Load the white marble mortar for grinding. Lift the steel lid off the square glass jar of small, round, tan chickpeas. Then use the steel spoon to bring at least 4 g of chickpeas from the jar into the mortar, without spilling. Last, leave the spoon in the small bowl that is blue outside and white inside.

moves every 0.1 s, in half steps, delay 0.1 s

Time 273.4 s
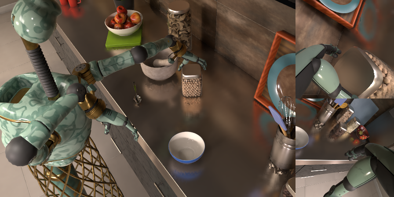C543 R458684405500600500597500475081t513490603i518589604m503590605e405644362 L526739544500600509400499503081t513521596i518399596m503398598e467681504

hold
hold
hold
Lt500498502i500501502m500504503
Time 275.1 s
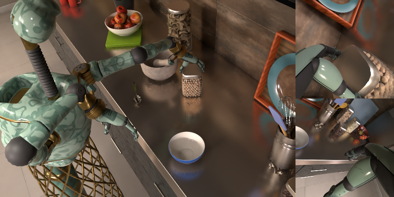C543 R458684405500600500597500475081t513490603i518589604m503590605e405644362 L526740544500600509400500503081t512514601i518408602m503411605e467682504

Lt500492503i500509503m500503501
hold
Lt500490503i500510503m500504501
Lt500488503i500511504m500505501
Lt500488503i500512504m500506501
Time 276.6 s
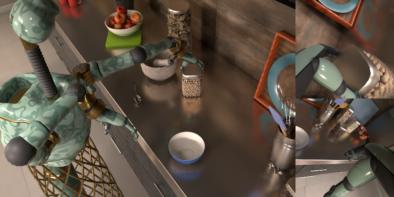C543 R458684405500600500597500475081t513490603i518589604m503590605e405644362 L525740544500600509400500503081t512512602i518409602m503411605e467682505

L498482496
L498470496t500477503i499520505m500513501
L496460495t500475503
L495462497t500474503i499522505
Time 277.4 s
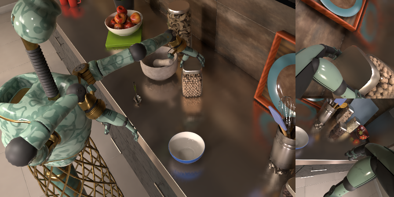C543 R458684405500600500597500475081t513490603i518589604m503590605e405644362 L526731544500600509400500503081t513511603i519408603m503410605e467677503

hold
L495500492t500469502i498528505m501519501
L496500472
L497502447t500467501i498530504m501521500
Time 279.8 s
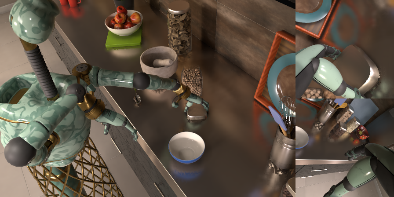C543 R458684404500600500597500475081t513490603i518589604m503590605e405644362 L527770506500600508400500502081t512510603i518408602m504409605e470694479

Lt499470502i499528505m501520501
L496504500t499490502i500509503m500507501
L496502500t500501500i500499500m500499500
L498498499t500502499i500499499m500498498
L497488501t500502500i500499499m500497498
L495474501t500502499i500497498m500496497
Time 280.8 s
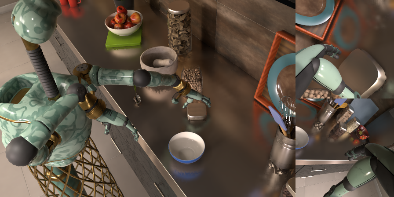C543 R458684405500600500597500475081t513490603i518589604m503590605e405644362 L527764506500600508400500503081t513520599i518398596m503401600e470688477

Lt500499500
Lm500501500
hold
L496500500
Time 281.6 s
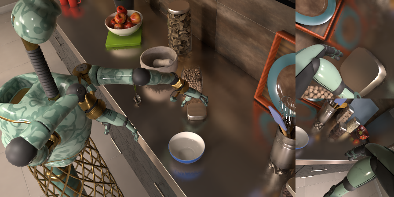C543 R458684404500600500597500475081t513490603i518589604m503590605e405644362 L524762508501600508400500502081t513515601i517409603m503408604e470686477

L411500554497494501500t500488502i500510501m500513501
L409500557497494501500t500491501i500512500m500513500
L411502558497494501500i500511500m500512500
L412502557497492501500t500490500i500510500m500512500
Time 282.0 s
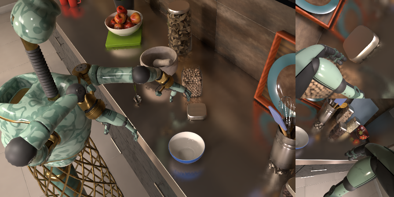C543 R458684404500600500597500475081t513490603i518589604m503590605e405644362 L506762520501600506400501498066t513502605i517424606m504424605e470685479

L410502556499492502500t500489500i500511500m500512500
L410500556499494502500t500489500i500510500m500510500e500516547
L410500556497494501500t500490500i500506500m500505500e495522558
L411500554497494501500t500489500i500503500m500503500e492524560
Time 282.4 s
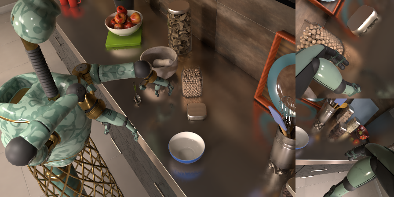C543 R458684405500600500597500475081t513490603i518589604m503590605e405644362 L487763533500600504400501493041t513491605i517438606m504438605e470687490

L413500555497494501500t500490499i500508498m500504499e486522566
L416500554497494501500t500499500i500501500m500501500
L417500553497494501500t500494499i500503500m500502500
L418500551497494501500t500499500i500497500m500499500
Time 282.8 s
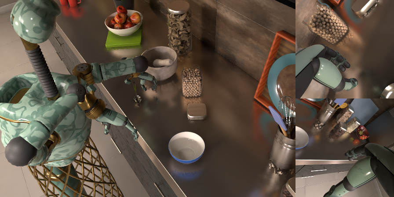C543 R458684405500600500597500475081t513490603i518589604m503590605e405644362 L469763545501600502401501488026t513481604i517444605m504442605e467692505

L425500546497494501500t500499500i500498500m500499500
L441500537499494502500
L462500521
L484500507
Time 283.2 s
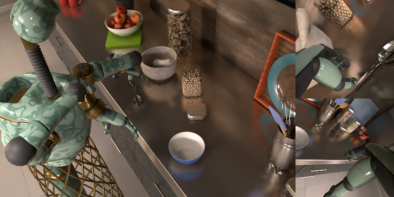C543 R458684405500600500597500475081t513490603i518589604m503590605e405644362 L453763555500600500401500484026t513480604i517441605m504441605e460696519

hold
hold
hold
hold
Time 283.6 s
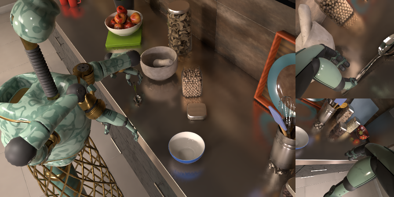C543 R458684404500600500597500475081t513490603i518589604m503590605e405644362 L451763556500600500401500483027t513480604i517441605m504441605e459696520

hold
L497500501
hold
L498500499
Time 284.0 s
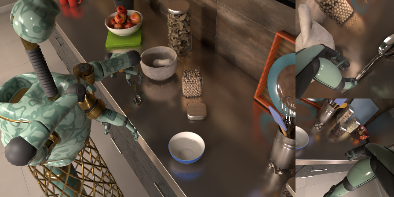C543 R458684405500600500597500475081t513490603i518589604m503590605e405644362 L451763557500600500401500483027t513480604i517441605m504441605e459696520

hold
hold
L496516495t500499500
L494530494498498499500t500500501
L495532497t500500501
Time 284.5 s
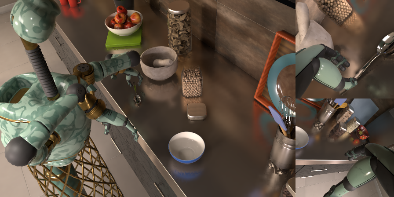C543 R458684405500600500597500475081t513490603i518589604m503590605e405644362 L451766556500600500401500483026t513480604i517441605m504441605e459697520

L497526498501498498500t500501500
L497520498t500500499
L497512498
L498510499
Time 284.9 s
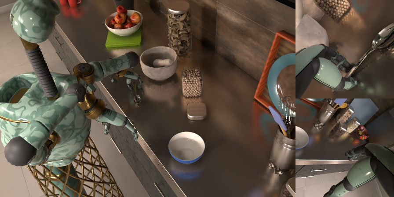C543 R458684404500600500597500475081t513490603i518589604m503590605e405644362 L451770556501600500402501482026t513479604i517441605m504441605e457699522

hold
hold
L498506499499500502500t501492499i500505499m500503499
L497504498t502477493i500515496m500508498
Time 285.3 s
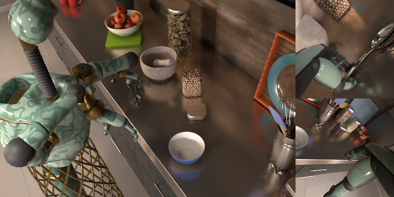C543 R458684404500600500597500475081t513490603i518589604m503590605e405644362 L451770556501600500402501482026t512479604i517441605m504441605e457699522

L497504498499500502500t505464482i500525490m500513495
Lt505464477i500527487m500515494
Lt505471481i499524488m500513495
Lt505472483m501513495
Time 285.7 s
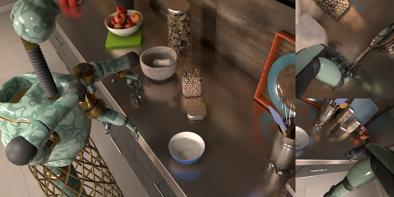C543 R458684405500600500597500475081t513490603i518589604m503590605e405644362 L451771556500600499402500482003t513464600i518449603m503447603e457699521

L497500498i499525487
Lt505472481
hold
hold
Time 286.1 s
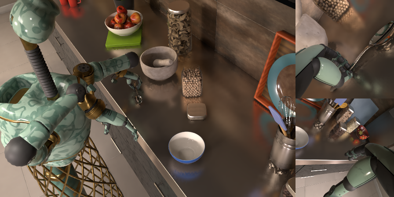C543 R458684405500600500597500475081t513490603i518589604m503590605e405644362 L451771556500600500402500482003t514464601i518449604m504449603e457699521

hold
Lt502484492i499514494m500506498
Lt500501500i500501500m500501500
Lt500502500i500499500m500499500
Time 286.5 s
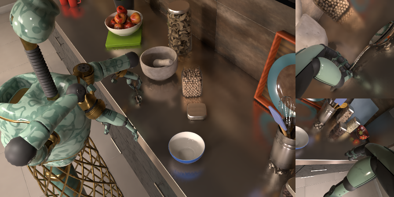C543 R458684405500600500597500475081t513490603i518589604m503590605e405644362 L451771556500600500402500481004t514465601i518449604m504448604e457699521

Lt500501500i500497500m500498500
hold
hold
L498498499t500499499
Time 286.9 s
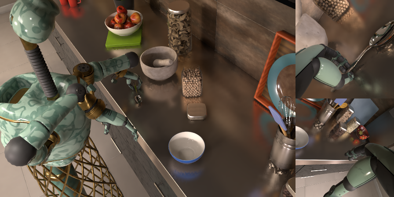C543 R458684405500600500597500475081t513490603i518589604m503590605e405644362 L451771556500600500402500481008t514468601i518447603m504446604e457699521

L498494499
L498494499t500499499
L497496498
hold
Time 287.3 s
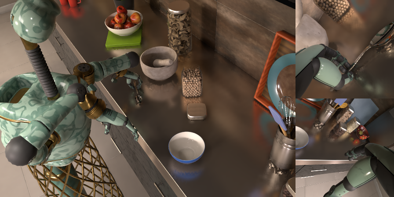C543 R458684405500600500597500475081t513490603i518589604m503590605e405644362 L451770556500600499402499482009t514467601i518446604m504446604e457699521

hold
hold
hold
Lt500508502i500495501m500494500
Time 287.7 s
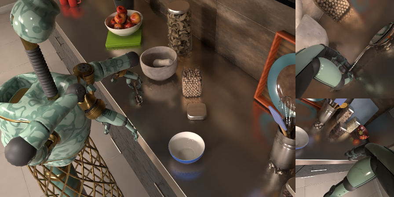C543 R458684405500600500597500475081t513490603i518589604m503590605e405644362 L451770556500600500402500482009t514467601i518446604m504446604e457699521

Lt499514503i500493501m500493501
Lt499513503
Lt499508502i500498500m500498501
Lt499504501
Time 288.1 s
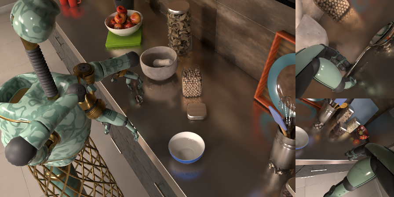C543 R458684405500600500597500475081t513490603i518589604m503590605e405644362 L451770556500600499402499482027t513479603i518440605m504440605e457699521

hold
hold
L504498489500500504500t500491500i500507500m499508500
L510496480499500509500t500488500i500510500m499511500
L509496485498498511500i500510500m500510500
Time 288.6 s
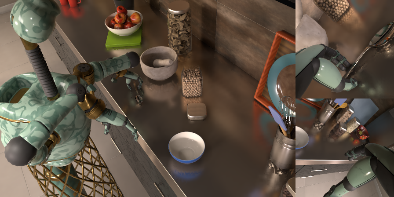C543 R458684405500600500597500475081t513490603i518589604m503590605e405644362 L451770555498600499402498482027t513480604i518441605m504441605e458698520

L504498493498498511500t501490498i499505499m500503499
L499500497499498509500t500499500i500501500m500502500
L497500501499498509500t501493498i499505499m500503499
Lt502481492i499514495m501508497
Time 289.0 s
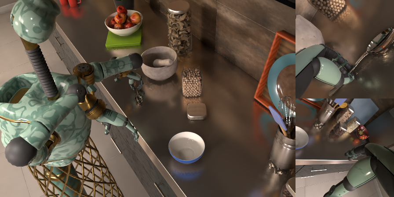C543 R458684404500600500597500475081t513490603i518589604m503590605e405644362 L452769553490600498402490480007t513469604i518450605m503450605e461697516

Lt504469482i499521489m501512494
Lt503473485i499518491m500510495
Lt503480490i500514494m500508497
Lt502482491i499511495m500507497
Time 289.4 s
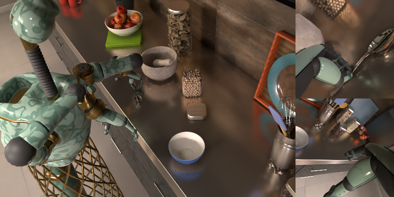C543 R458684404500600500597500475081t513490603i518589604m503590605e405644362 L452769553488599498403488480000t513464602i517456603m504453604e462697516

Lt501485493i498508497m500505498
Lt501487494i498506497m500504498
L498502499t501494497i500501499m500500499
L498498499t500506501i500492501m500493500
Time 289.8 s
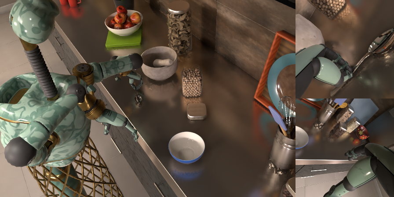C543 R458684404500600500597500475081t513490603i518589604m503590605e405644362 L452769553488599498403488480000t513464602i517456603m503454604e462697516

L497498498500500493500t500515502i501486502m500488501
L495498492501500487500t500516503
L495498490503500483500
L495500490505500484500
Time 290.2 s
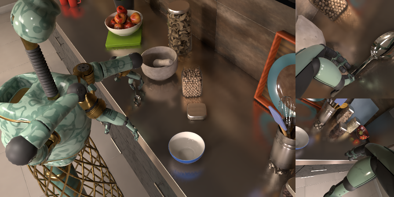C543 R458684405500600500597500475081t513490603i518589604m503590605e405644362 L452768553493600498402492480018t513474604i518444605m503444605e461697517

L494504494
L497508498
hold
hold
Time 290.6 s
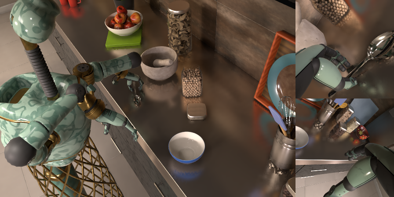C543 R458684404500600500597500475081t513490603i518589604m503590605e405644362 L452769552499600500402500480025t513479605i518442605m503442605e460697518

hold
hold
hold
hold
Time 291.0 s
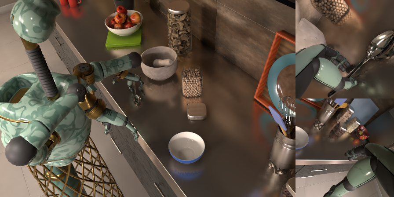C543 R458684405500600500597500475081t513490603i518589604m503590605e405644362 L452770552499600500402499480025t513480605i518442605m503442605e460697518

hold
hold
hold
L492498490503502488500t500494500i500504500m500505500e494510506
L486498485505502477500
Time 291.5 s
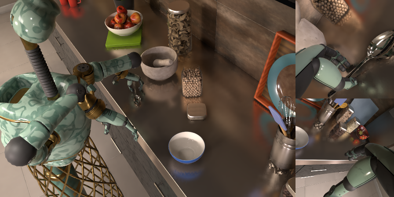C543 R458684405500600500597500475081t513490603i518589604m503590605e405644362 L452770552499600500402499480025t513480605i518442605m503442605e460697518

L484500488504502474500t500494500i500504500m500505500
L490500494503502476500t500495500i500504500m500505500
L496500500502500485500t500496500i500504500m500505500
Lt500496500i500504500m500505500
